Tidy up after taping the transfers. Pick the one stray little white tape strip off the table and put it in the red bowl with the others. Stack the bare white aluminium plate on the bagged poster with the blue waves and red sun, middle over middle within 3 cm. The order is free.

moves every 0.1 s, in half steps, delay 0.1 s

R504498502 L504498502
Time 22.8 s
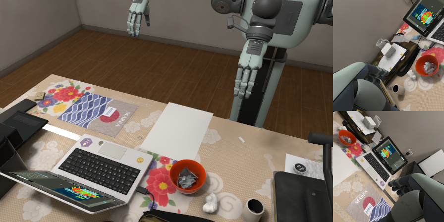C541 R476591469501600500461500408081t513490603i518589604m503590605r489590602e538513485 L549594387500600500539500592081t513510603i518411604m503411605r489410602e622535425

R504502500 L504502502
R502514500e498518498 L504514502e498518500
R502530500e498534498 L502530500e498536500
R502542502e496544498 L502544500e496546500
R502550502e494546495 L502552500e496548498
R504548502e496546498 L504550502e498548498
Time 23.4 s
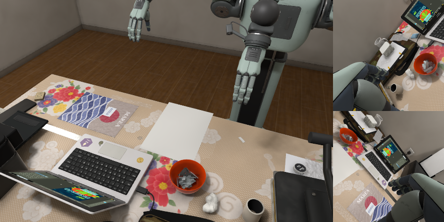C541 R476597469501600500461500408081t513490603i518589604m503590605r489590602e537519485 L549600387500600500539500592081t513510603i518411604m503411605r489410602e622540425

R504544500e498546498 L504544502e498546498
R504538500e500544498 L504538502e498544500
R504540502e498544498 L504540500e498544500
R504540502e498544500 L502540500e498544500
R502540500e498544500 L502540500e498544500
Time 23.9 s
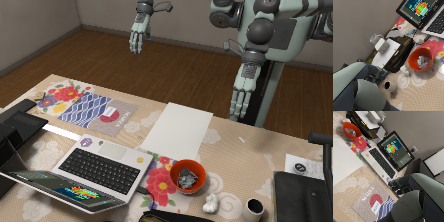C541 R476609469501600500461500408081t513490603i518589604m503590605r489590602e537530485 L549613387500600500539500592081t513510603i518411604m503411605r489410602e622552424

R502538500e500544500 L502538502e498544500
R504532502e502542500 L504532502e498542504
R504516502e504530500 L504518502e498528504
Re502514500
hold
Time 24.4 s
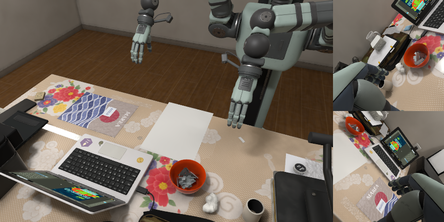C541 R476618469501600500461501408081t513490603i518589604m503590605r489590602e538540485 L549622387500600500539500592081t513510603i518411604m503411605r489410602e622562425

hold
hold
hold
Lm500501500
Li498500500m500513500r500507501
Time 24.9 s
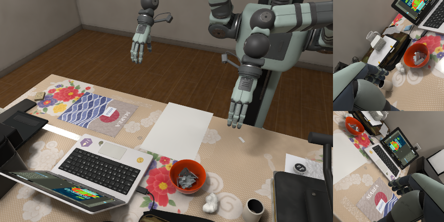C541 R476618469501600500461500408081t513490603i518589604m503590605r489590602e538540485 L549622387500600500539500592081t513510603i518411604m503411605r489410602e622562425

Li497500500m500540488r500532497
Li496500500m501547471r501553476
Li497500500m502536460r502547460
Lm502516468r501524458
Li499500500
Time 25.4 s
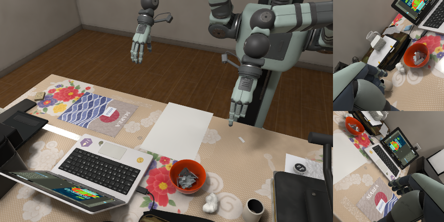C541 R476618469501600500461500408081t513490603i518589604m503590605r489590602e538541485 L549622387500600500539500592062t513510603i514411604m505461572r491465573e622562425

Lr501499491
Lr501500497
L506504503500502500500t500497501i500503501
L509512507500506500500t500493501i500507501
L517528514500516500500t500491500i500510498
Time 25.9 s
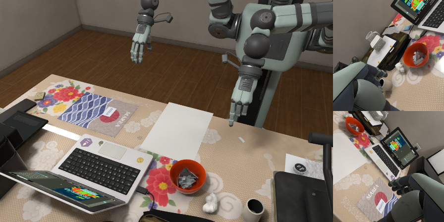C541 R476618469501600500461500408081t513490603i518589604m503590605r489590602e538541485 L549622387500600500540500592059t513509604i513413604m505463563r492466556e622562425

L528548521500526502500t500490495i500510493
L536562525500532502500t500489489i500510489
L540568528500534500500t500489487i500509489
L540568530500536500500t500491491i500509493
L539572534500538500500t500491495i500510497
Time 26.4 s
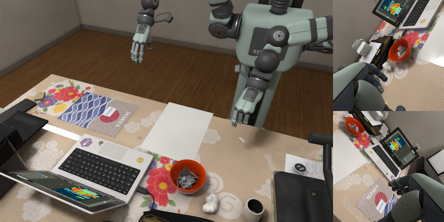C541 R476618469501600500461500408081t513490603i518589604m503590605r489590602e538541485 L557637393500600500562500579032t513492594i513431593m505463563r492466556e634565416

L539570534500538500500t501490498i501510499e551542462
L539570532502536500500t501494499i501505499
L538568527502534500500i501505500
L536570525500532500500
L528568523500526500500
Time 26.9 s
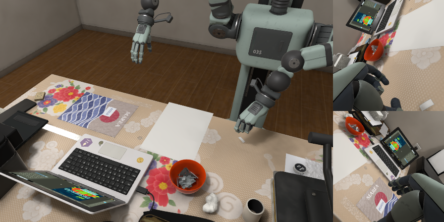C541 R476618469501600500461500408081t513490603i518589604m503590605r489590602e538541485 L566656401500600500584500554017t514482590i514441592m505463563r492466556e647575407

L519564516500518500500t500498500
L509552509500510500500t500497500
L506536505t500497500
L502518500t500499500i500503499r500500499
L502506500t500499500i499500500
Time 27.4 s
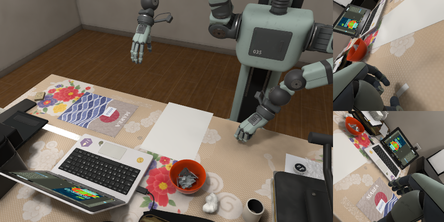C541 R476618469501600500461500408081t513490603i518589604m503590605r489590602e538541485 L570669404500600500590500544014t514479591i515443592m505463563r492466556e650584403

hold
Li500498500
Li500499500
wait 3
L504496502
hold
L502498500
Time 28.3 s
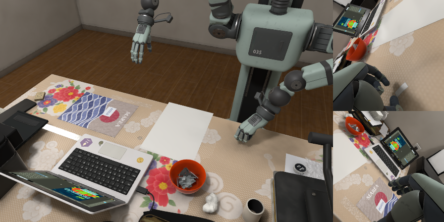C541 R476618469501600500461500408081t513490603i518589604m503590605r489590602e538541485 L570669404500600500590500544013t514478590i514443592m505463562r492466555e650584403

hold
hold
L502504500500502500500
L500506500500504500500
L500508498500506500500
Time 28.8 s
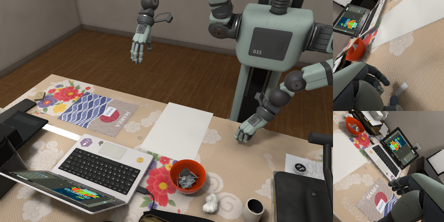C541 R476618469501600500461500408081t513490603i518589604m503590605r489590602e538541485 L570670403500600500590500544013t514478590i514443592m505463562r492466555e650584403

L500508500500506502500
L500508500500504502500
L500508500500504500500
L500508500
L500510500500502500500
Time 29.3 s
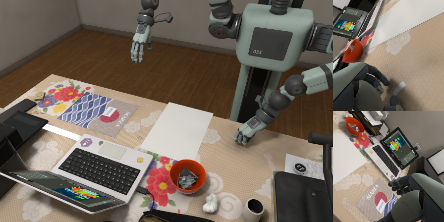C541 R476618469501600500461500408081t513490603i518589604m503590605r489590602e538541485 L569672403500600500592500540013t514478590i514443592m505463562r492466555e650586403

L502510500e500516496
L502510500
L504510502
L504498502
hold
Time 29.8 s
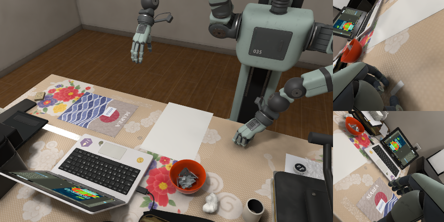C541 R476618470501600500461500408081t513490603i518589604m503590605r489590602e538540485 L569674403499600500592501539013t514478590i514443591m505463562r492466555e650589402

hold
hold
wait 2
L504502504
L503502506t501498500i500502500
L503502506t501495500i501505500
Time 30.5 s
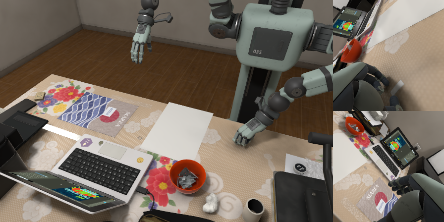C541 R476618469501600500461500408081t513490603i518589604m503590605r489590602e538541485 L569674403500600500592500539013t514478590i514443591m505463562r492466555e650588402

L504502504
Li500504501
Li500504501
Lt500499500i500504501
Lt500498500i501505500
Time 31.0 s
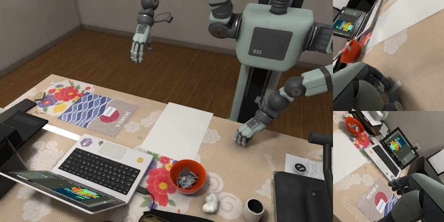C541 R476618469501600500461500408081t513490603i518589604m503590605r489590602e538541485 L569674404500600500592500539005t515473590i515449591m505463562r492466555e650588402

Lt500497500i501505500
Lt500497500i501504500
Lt500497500i500499500
Lt500499499i500502499
Lt500496497i500505497m500500498r500500498
Lt500494496i501508496m500500497
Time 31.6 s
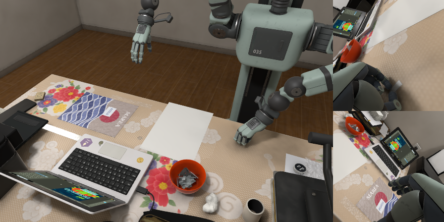C541 R476618469501600500461500408081t513490603i518589604m503590605r489590602e538541485 L569674404500600500592500539001t515471591i516452591m505463562r492466555e650588402

L502498500r500500497
L502496500t501493497m500500497
L502494500m500500497r500500498
Lr500500498
Lm500500497r500500498
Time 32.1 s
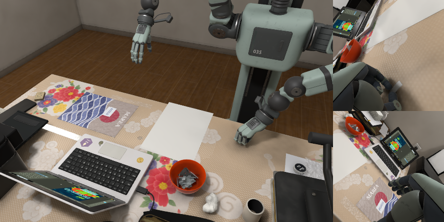C541 R476618469501600500461500408081t513490603i518589604m503590605r489590602e538541485 L569674403500600500592500539002t515472590i515453591m506463558r492466552e650588402

L502496500
L502494500i501507497m500500497r500500498
L502492502
hold
L500494504m500499498r499499499
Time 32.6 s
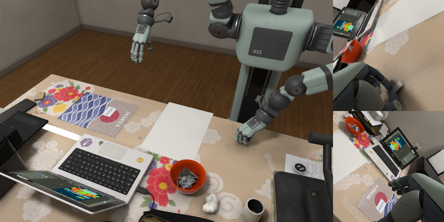C541 R476618469501600500461500408081t513490603i518589604m503590605r489590602e538541485 L569673403500600500592500539002t515472591i515453592m506463554r492466549e651587402

L500490504
L502486504
L502484502r500499499
L502482502
L502480502
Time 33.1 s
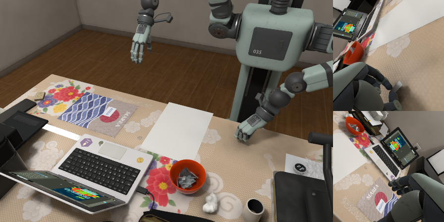C541 R476618469501600500461500408081t513490603i518589604m503590605r489590602e538541485 L569670404500600500592500539002t515472591i515453592m506462552r491465548e651585403

L502478502
L502484500
hold
hold
L493490493498498502500
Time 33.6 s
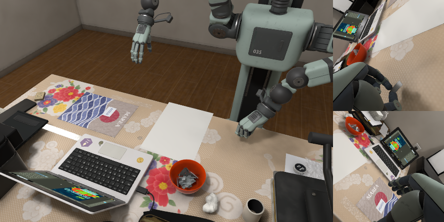C541 R476618469501600500461500408081t513490603i518589604m503590605r489590602e538541485 L569666404500600500592500539002t515472591i515453592m506462552r491464547e651583404

L481478486495496506500
L466460473493492511500
L453446460490490517500
L444442453488488519500
L438450450488488519500
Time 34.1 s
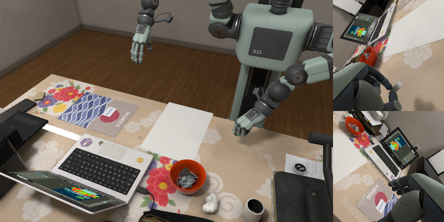C541 R476618469501600500461500408081t513490603i518589604m503590605r489590602e538541485 L562659398493600495590509544002t515472591i515453592m506462552r491464547e649580405

L431464444486488521500e464516501
L427482439486486521500e458532498
L425492437486486523500
L421496437486486523500
L421498437484486523500
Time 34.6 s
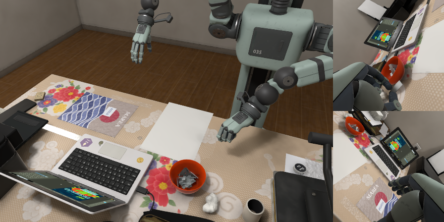C541 R476618469501600500461500408081t513490603i518589604m503590605r489590602e538541485 L543651383476595482580530551002t515472591i515453592m506462552r491464547e639584405

L423498437484486523500
L431504442486488521500
L440508449490490517500
L451514460493492511500
L459518466493494509500
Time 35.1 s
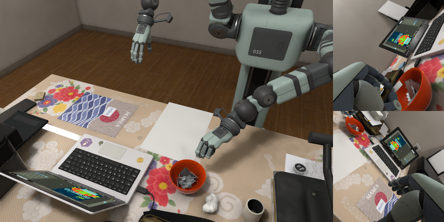C541 R476618469501600500461500408081t513490603i518589604m503590605r489590602e538540485 L523651366463587468567549555002t515472591i515453592m506462552r491464547e622596409

L462520471495496508500
L468518473495496506500
L475512482495496506500
L487506489t500494497i501505497r500499500
L497502494t500498499i500502499r500499500
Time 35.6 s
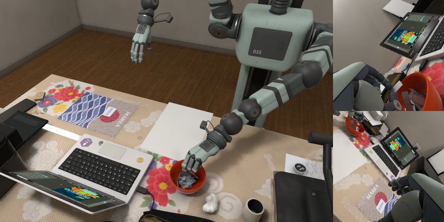C541 R476618469501600500461500408081t513490603i518589604m503590605r489590602e538540485 L512656358459583463562555556002t515472591i515453592m506462552r491464547e610608418

Lt500501500i500499500r500501500
Lr500501500
Lt500502500i500498500
Lt500503500i499495500m500501503r500501502
Lt500506501i499492500m500501506r500501504
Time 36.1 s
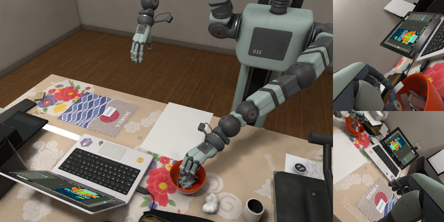C541 R476618469501600500461500408081t513490603i518589604m503590605r489590602e538540485 L511657357459583462561556556004t515473591i515452592m506462552r491465547e608610420

Lt499506500i499492500m500501507r500500505
Lt499503500m500501506r500501505
Lm500500504r500501504
Lr500501503
Lm500499502r500500502
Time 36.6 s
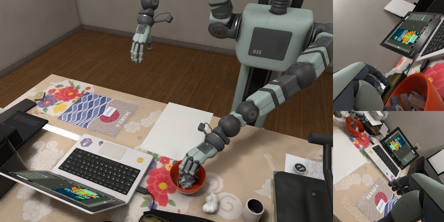C541 R476618469501600500461500408081t513490603i518589604m503590605r489590602e538540485 L511657357459583462561556556013t514479591i514443592m506464561r491466554e608610419

hold
hold
hold
hold
L506496505
